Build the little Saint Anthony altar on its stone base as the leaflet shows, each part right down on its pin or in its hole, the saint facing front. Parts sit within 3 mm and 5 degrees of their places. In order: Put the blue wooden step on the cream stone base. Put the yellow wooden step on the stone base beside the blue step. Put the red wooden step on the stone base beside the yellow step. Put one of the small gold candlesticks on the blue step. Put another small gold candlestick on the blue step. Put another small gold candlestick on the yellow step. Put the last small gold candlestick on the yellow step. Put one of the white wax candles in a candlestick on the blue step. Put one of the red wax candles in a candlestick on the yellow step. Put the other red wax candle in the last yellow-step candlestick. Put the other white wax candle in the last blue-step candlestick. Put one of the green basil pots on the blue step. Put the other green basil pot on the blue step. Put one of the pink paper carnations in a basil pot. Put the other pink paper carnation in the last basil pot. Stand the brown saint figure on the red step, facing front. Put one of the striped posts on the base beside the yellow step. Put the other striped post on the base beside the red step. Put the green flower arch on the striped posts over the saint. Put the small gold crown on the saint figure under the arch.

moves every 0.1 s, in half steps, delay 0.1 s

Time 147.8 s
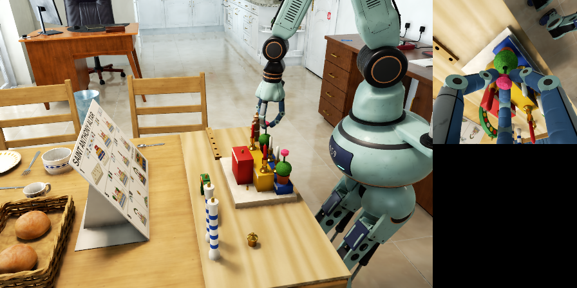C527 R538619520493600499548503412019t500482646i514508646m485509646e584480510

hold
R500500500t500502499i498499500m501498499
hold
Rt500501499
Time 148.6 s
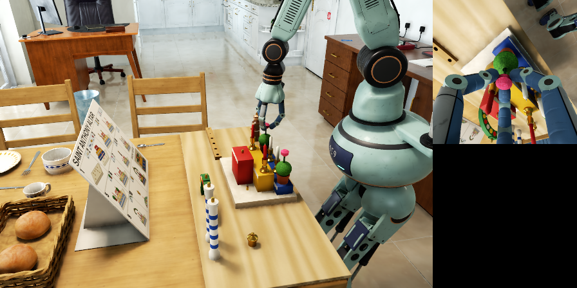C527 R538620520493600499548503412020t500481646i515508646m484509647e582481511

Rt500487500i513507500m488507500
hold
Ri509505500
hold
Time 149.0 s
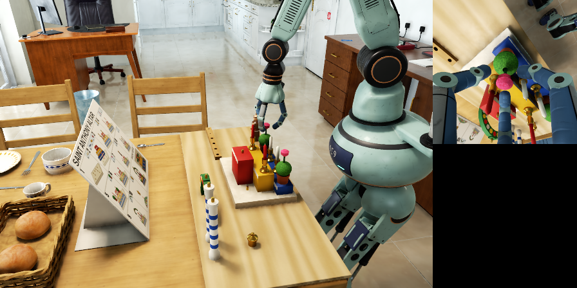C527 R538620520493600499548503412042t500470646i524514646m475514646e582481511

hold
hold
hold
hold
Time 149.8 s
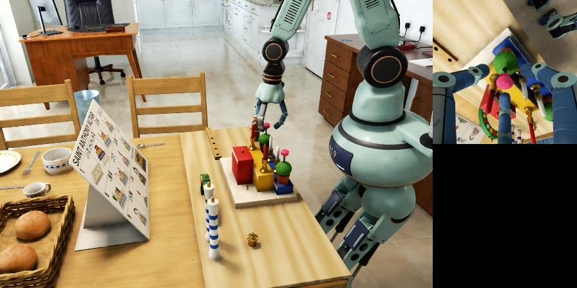C527 R538620520493600499548503412049t500468646i528516646m472516647e583481511

R500456511499512499500
R500460525497522497500
R497474545497530497500
R496486561499534499500
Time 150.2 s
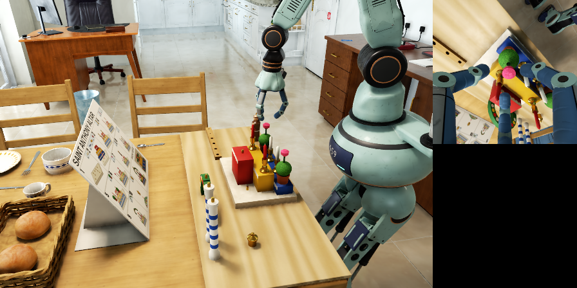C527 R538610524494600499537501407049t500468646i528516646m472516647e591478510

R496498569500534497500
R496504569500534497500
R496508569500534497500
R496510569500534497500
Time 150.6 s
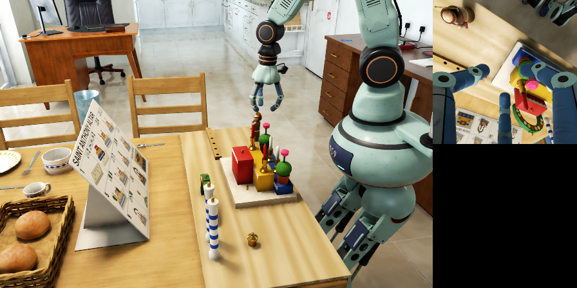C527 R538610537495600499515500401049t500468646i528516646m472516647e589478514

R497510568500534497500
R497510568500534497500
R496510569500534497500
R496514566500534497500
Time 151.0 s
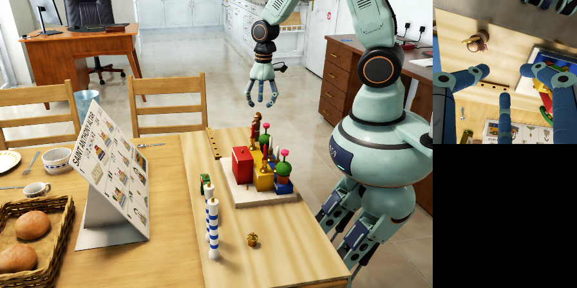C527 R537612554497600499486498401049t500468646i528516646m472516647e583481521

R496522564500534497500
R496530558503534497500
R499536541503528497500
R500536523501522499500
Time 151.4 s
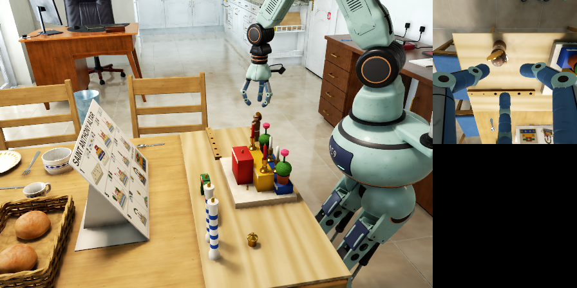C527 R537618567499600499461499408049t500468646i528516646m472516647e577486530

R500522508500514500500
R500508503
hold
hold
R500528500
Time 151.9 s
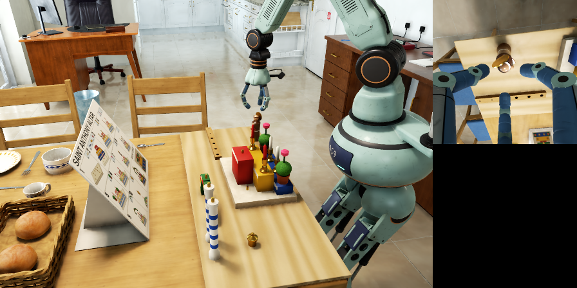C527 R537622569499600499453499412049t500468646i528516646m472516647e574489534

R499556501
R497572503501502501500
R499574501
R500558500
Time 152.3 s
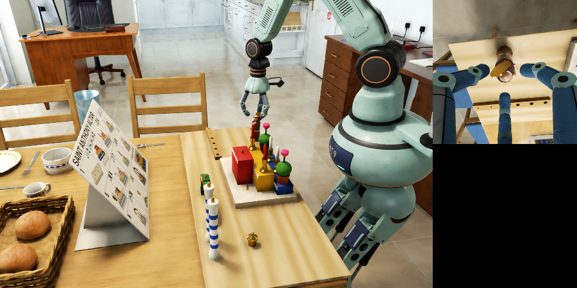C527 R536632570499600500453499412049t500468646i528516646m472516647e568494538

R499536499
R499518499
R500506500
hold
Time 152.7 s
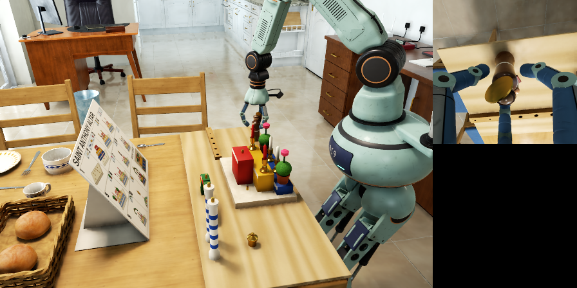C527 R536641570499600500453499412049t500468646i528516646m472516647e563500542

hold
Rt500504500i496498500m504498500
hold
Rt500504500m504498500
Rt500504500i496498500m504497500
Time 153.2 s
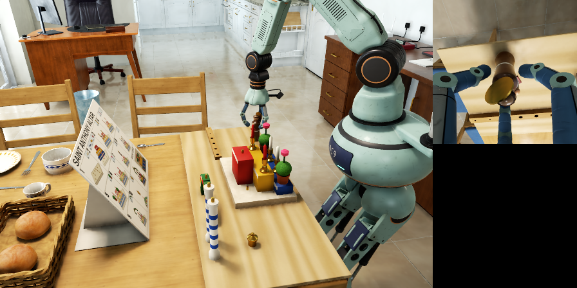C527 R536641570499600500453499412045t500470646i527515646m473515647e563500542

Rt500504500m504497500
Rt500504500i496498500m504498500
Rt500504500i496498500m504498500
Rt500504500i496498500m504498500
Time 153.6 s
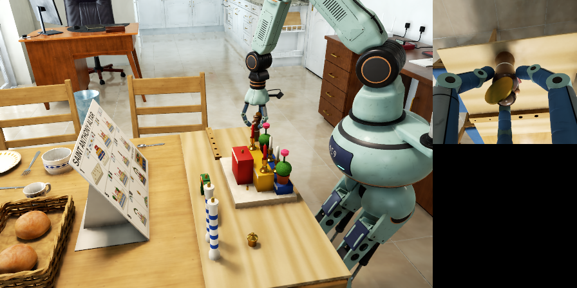C527 R536641570499600500453499412034t500475646i522513646m479512647e563500542

Rt500499500i501500500m504497500
Rt500502499i496498498m504498498
Rt500507497i491495496m508495496
hold
R500496500501502499500
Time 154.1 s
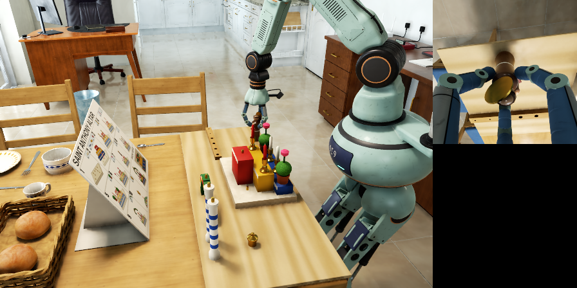C527 R536641570499600500453499412031t500476646i521512646m481511647e563500542

R500482497501510499500i492495497
R499466496500520500500
R499460490499528501500
R497460483500534500500
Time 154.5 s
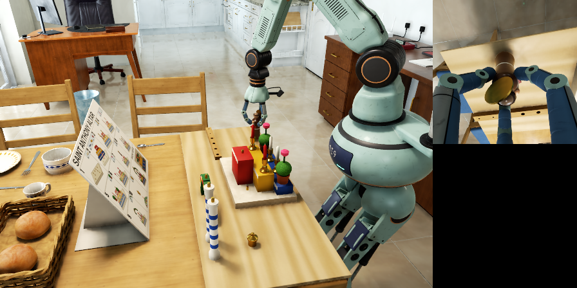C527 R536638569499600501446500416029t500477646i520512646m481511646e565498540

R493460479500538500500t500508497i491494495m509495495
R493464476499538499500t500509497i489493495m511494495
R493466473499536499500
R493468470500536500500i489493495
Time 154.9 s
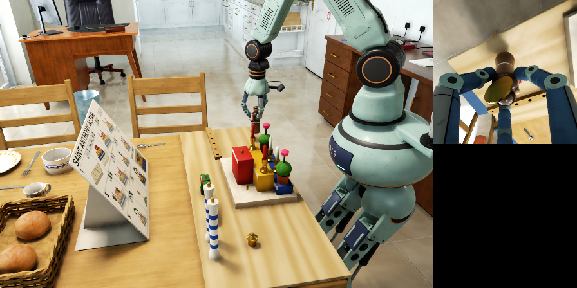C527 R535629565499600500425500433029t500477646i520511646m482510646e569492534

R491470469500536500500
R490470467500538500500t500509496
R491472469499538501500
R493472467497536500500
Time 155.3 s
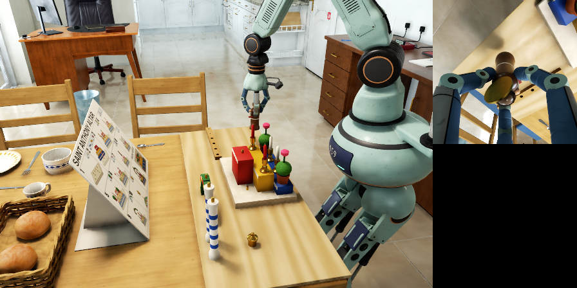C527 R533622558500600501410500457029t500477646i520511646m482510646e573488528

R493472467499536499500
R490472467500536500500
R491472466500536500500
R491472466499538499500
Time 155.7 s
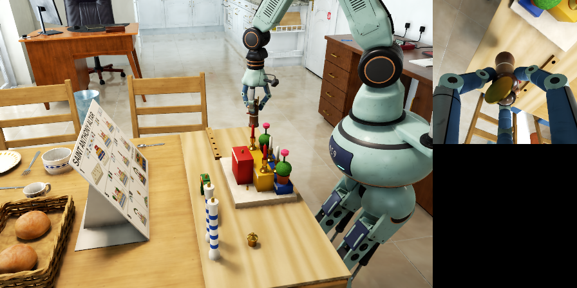C527 R531616551499600501401499483029t500477646i520511646m482511646e577485522

R491474469497536500500
R491474469499536501500
R493472467500536500500
R491472466500538500500
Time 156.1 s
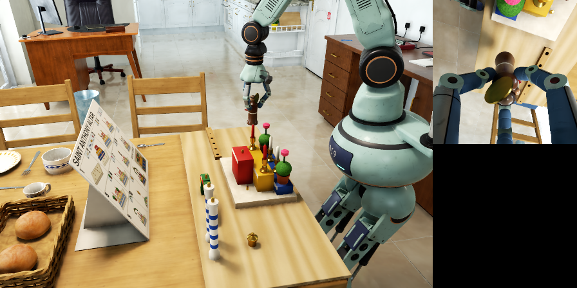C527 R529611544499600500401499511029t500477646i520511646m482511646e581482518

R490472467500536500500
R491472469499536499500
R493472467499536499500
R491472466500536500500
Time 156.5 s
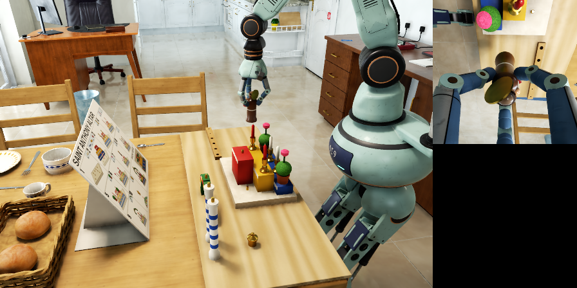C527 R527604537500600500408500538029t500477646i520511646m482511646e585480514

R490472467499538501500
R490472467499538501500
R493472467499536499500
R493472467499536499500
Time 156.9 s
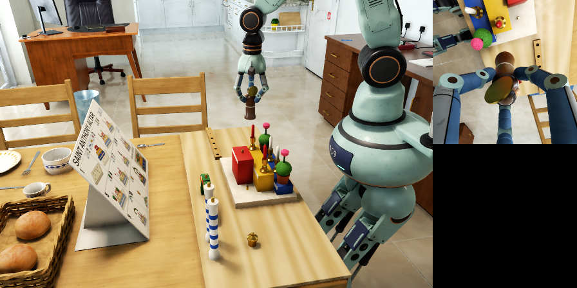C527 R526599530499600500420499560029t500477646i520511646m482511646e589478511

R491474469500536500500
R490472467500538500500
R491472466500536500500
R491472466500536500500
